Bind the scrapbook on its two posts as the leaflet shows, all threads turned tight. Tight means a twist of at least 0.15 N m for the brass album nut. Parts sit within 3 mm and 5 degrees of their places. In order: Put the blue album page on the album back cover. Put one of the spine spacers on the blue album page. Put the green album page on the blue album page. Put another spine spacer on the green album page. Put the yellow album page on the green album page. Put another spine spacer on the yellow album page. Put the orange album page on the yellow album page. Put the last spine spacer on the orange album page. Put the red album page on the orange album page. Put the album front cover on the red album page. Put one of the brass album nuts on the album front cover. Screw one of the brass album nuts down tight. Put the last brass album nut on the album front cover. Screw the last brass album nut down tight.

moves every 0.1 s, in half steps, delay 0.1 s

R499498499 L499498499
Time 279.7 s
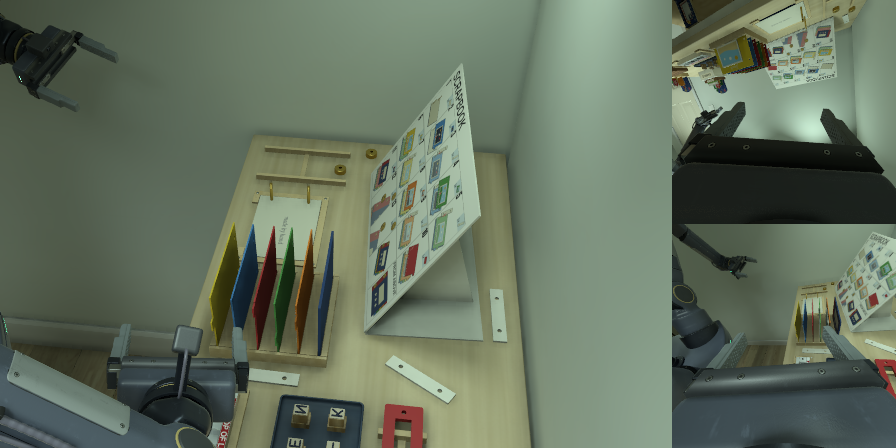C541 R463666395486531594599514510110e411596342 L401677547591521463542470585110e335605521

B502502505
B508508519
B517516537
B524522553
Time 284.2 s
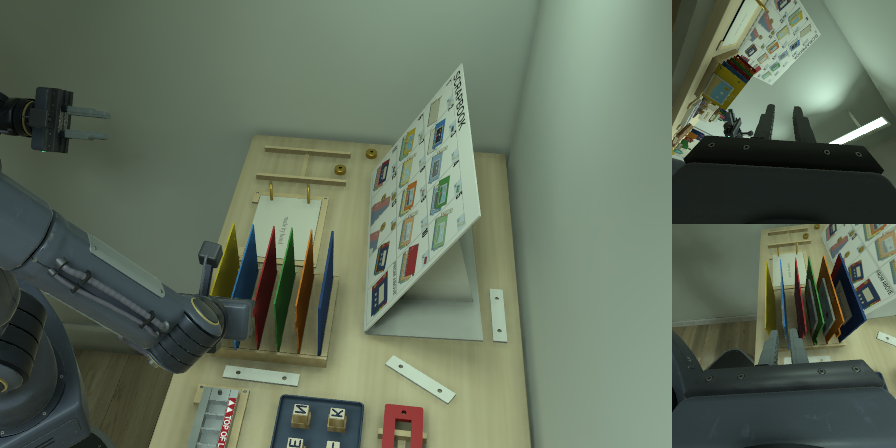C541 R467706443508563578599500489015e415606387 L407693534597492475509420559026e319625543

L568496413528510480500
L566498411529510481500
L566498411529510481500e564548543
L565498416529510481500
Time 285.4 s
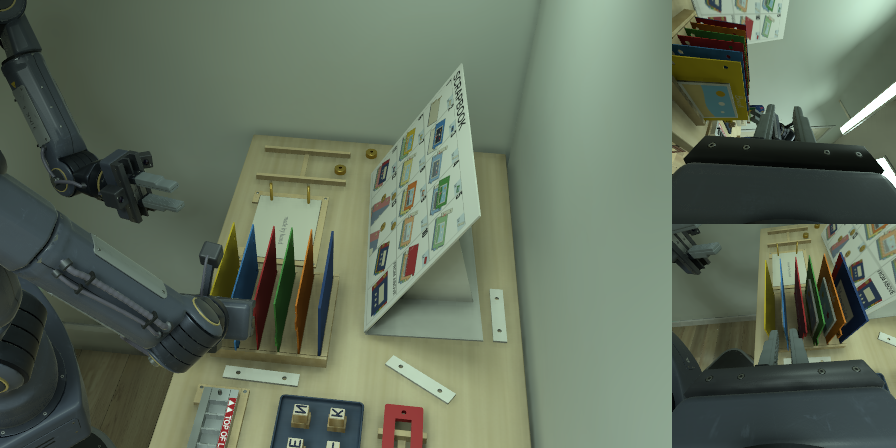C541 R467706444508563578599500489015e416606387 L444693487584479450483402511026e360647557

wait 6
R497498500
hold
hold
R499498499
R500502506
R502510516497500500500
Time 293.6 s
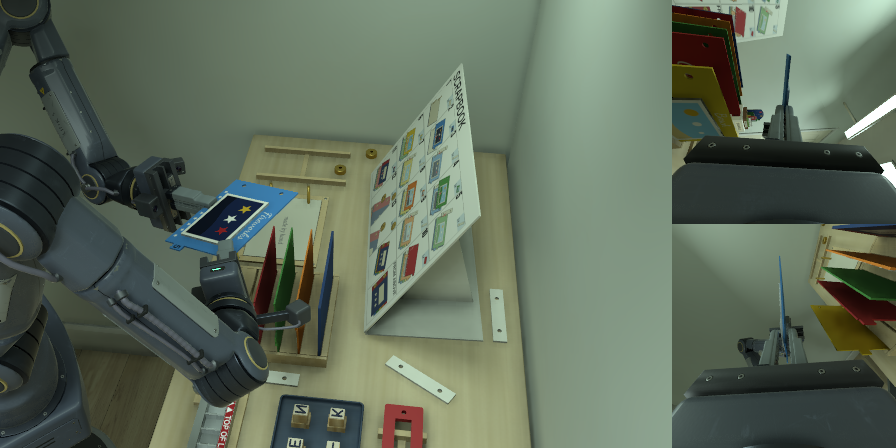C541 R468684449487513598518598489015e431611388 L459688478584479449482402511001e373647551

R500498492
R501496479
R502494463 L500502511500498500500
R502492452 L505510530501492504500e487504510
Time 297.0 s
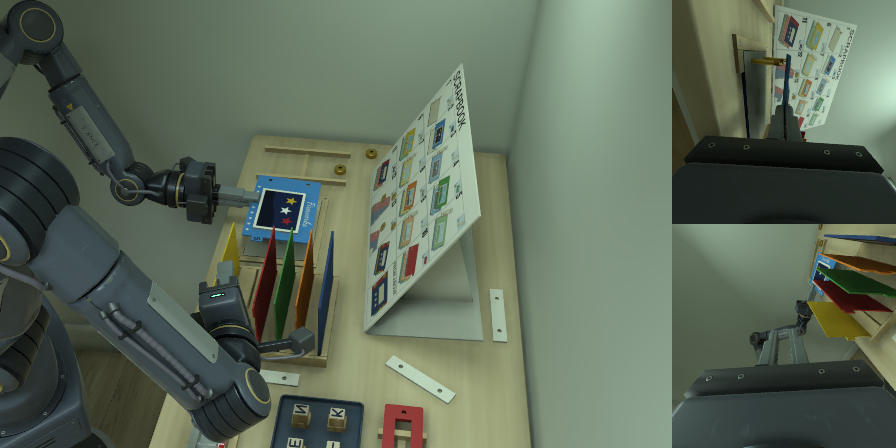C541 R470682436487513598518598489015e431611387 L471727527599507490507400499001e372661558

L499510499
L497512500
L497512500
L499514501
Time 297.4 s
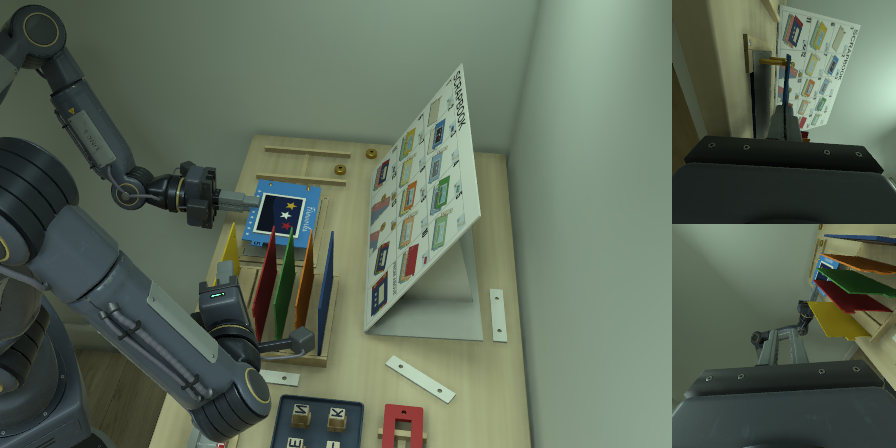C541 R470682436487513598518598489015e431611387 L470729527599507490507400499001e372663559

L499518501
L497520500
L499520499
L499512499
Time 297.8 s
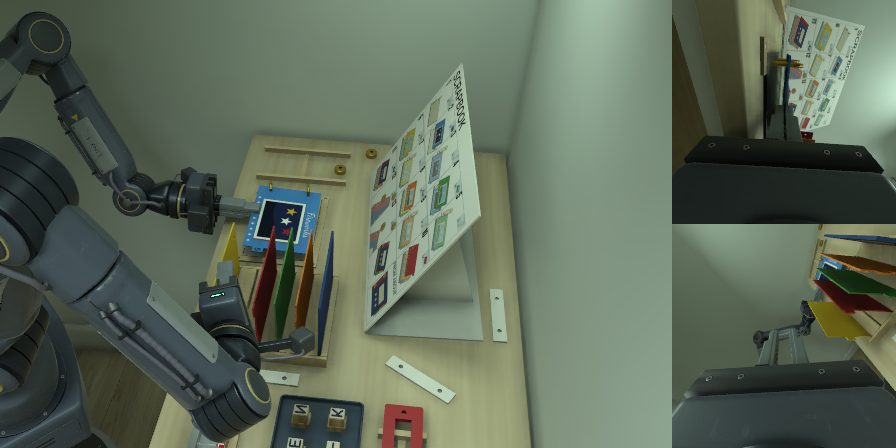C541 R470682436487513598518598489015e431611387 L470733527599507490507400499001e373666559

hold
hold
L497500500500500500510
L497500500500500500507
hold
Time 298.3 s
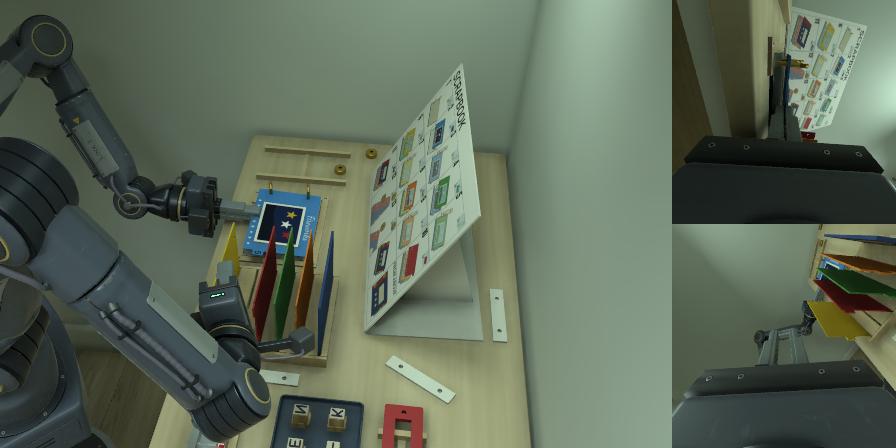C541 R470682436487513598518598489015e431611387 L470735527599507490507400499001e374668559

hold
L494500497
L486498495
L477496492
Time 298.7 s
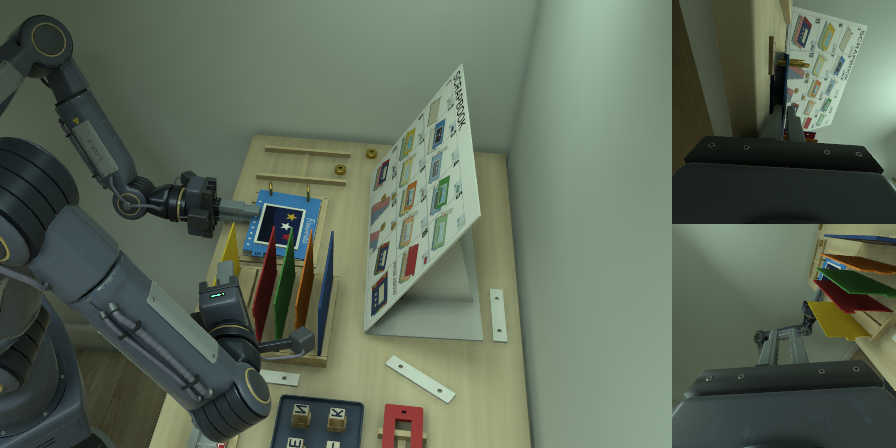C541 R470682436487513598518598489015e431611387 L470735527599507490507400499007e374668559

L474494492
L476494490
L479496490
L484498493
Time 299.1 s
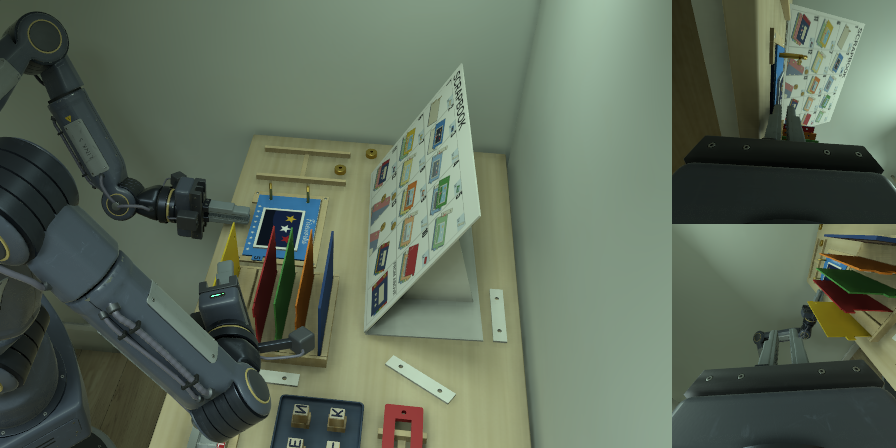C541 R469682436487513598518598489015e431611387 L465734525599507490507400499007e372667560

L490498496
hold
hold
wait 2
R508504500494500494517 L499478499
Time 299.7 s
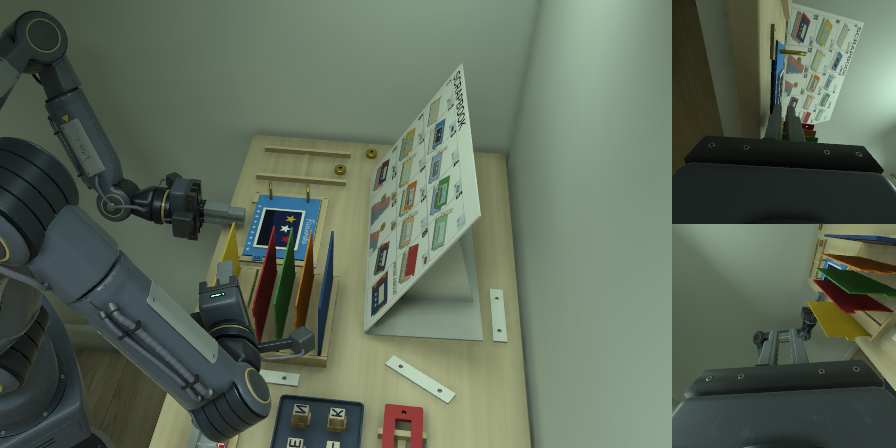C541 R470682436487513598518598489015e431611387 L464734525599507490507400499007e371666560

R523512500489502489500 L497454500
R537518499481502482500 L487428507493498502500e465438496
R547522498476502476500 L475418515485494504500e446426495
R554524496473504474500 L457432522476490507500e438430495
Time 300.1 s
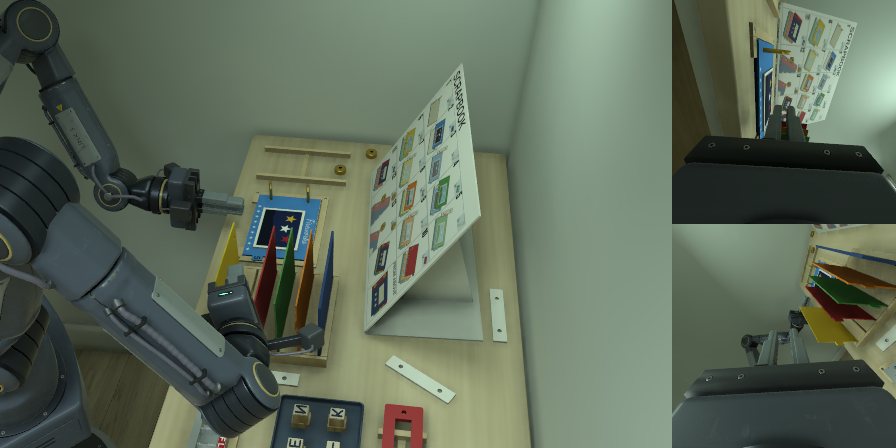C541 R474685436489521597525595482024e431611387 L463726525599507490507400501007e368659560

R558526495471504472500 L447456526470488510500e436444497
R559528496471504472500 L441472532466486512500e432456498
R559528496471504472500 L441476532465486510500e431460497
R558526495471504472500 L440478531465486510500e431460491
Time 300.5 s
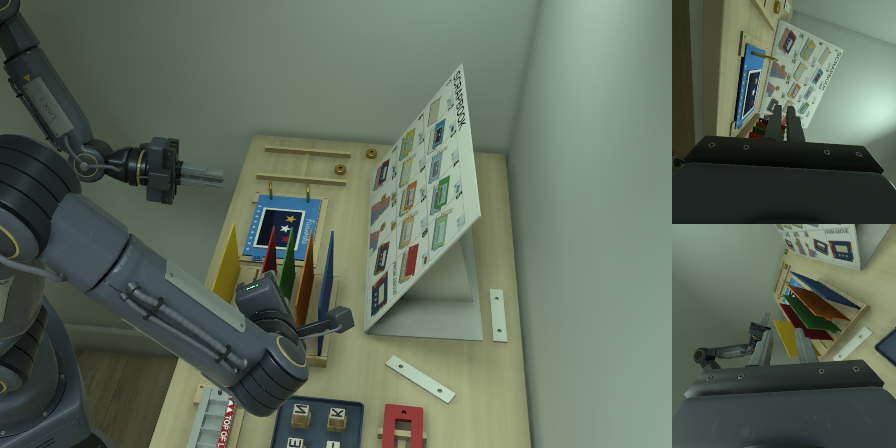C541 R486690436497542591542583463032e432611388 L453715530599513497514403522007e354646559

R559524493470504471500 L440478531466486512500e428456486
R558524495471504472500 L440480531466486512500
R561524495471504472500 L440478531466486512500
R559524493471504472500 L441478529466486512500
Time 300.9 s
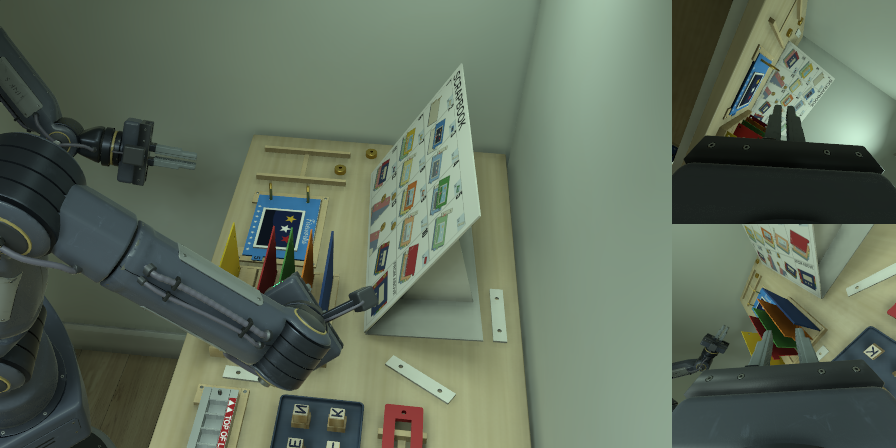C541 R499696435510559580556563446032e433612389 L440711537598522503518414547007e339637555

R559524493471504472500 L441478529466486512500
R559524493471502472500 L440478528465486510500
R562524493471502472500 L438478529465486510500
R566524495473502471500 L438478529465486510500e430466446
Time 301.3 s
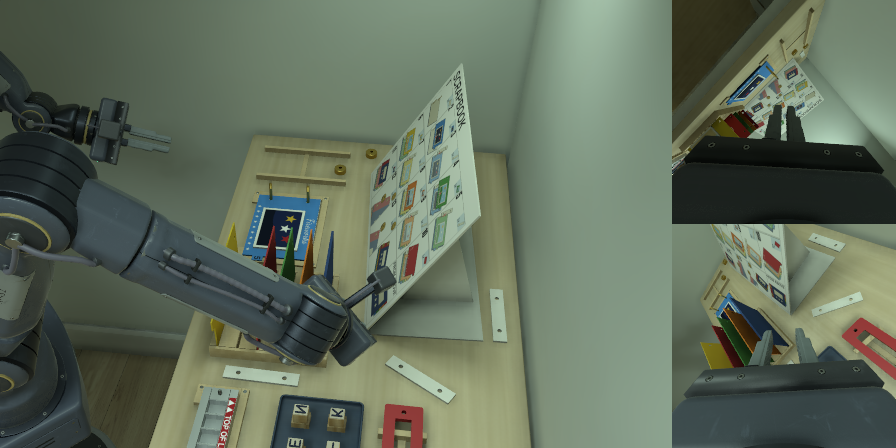C541 R512701434524571566565539435032e436612391 L428707543595531506519430569007e324627547

R571526499475502471500 L441478529465486510500e438470443
R582536510480498469500e552528509 L440478531465486510500
R592542523485492472500e571544507 L441478529466486512500
R597548532494488477500 L440478528466486512500
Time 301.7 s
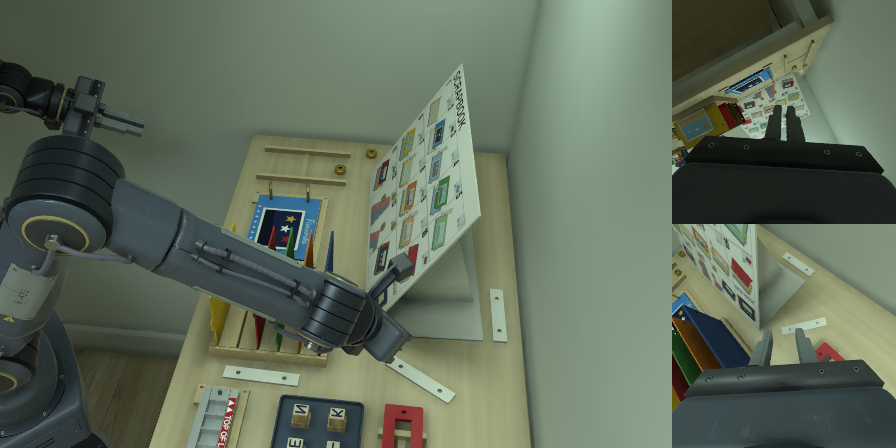C541 R528707434540575553570512430032e443616393 L415702549591540507515451586007e311620534

R594550541503484480500 L438478526463486512500
R588550547510480484500 L440480525463486512500
R587550551513478487500 L438480526463486512500
R584548554514478488500 L442480525465486510500
